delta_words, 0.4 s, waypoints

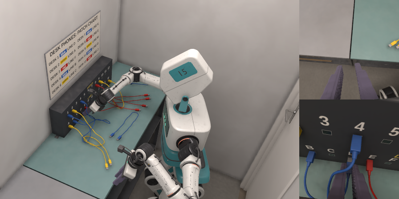R -239 1406 1412, -54 81 22, 37 0 93, 13. L -5 1258 842, -40 91 7, 16 0 99, 28. Camera 1472, 8 66 75, 99 -12 0

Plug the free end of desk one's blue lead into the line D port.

R left 10 up 1 away 5 tipaway 0 close 13 L right 0
